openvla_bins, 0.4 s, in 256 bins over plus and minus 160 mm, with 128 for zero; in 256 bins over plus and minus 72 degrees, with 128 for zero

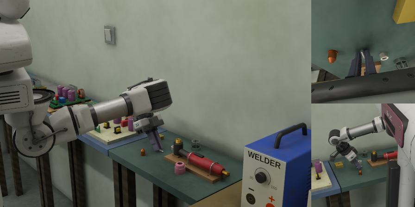R 9 167 1534, 37 93 -7, 70 -23 68, 10. Camera 1467, -2 -95 -31

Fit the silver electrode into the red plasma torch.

128 128 128 128 128 128 20
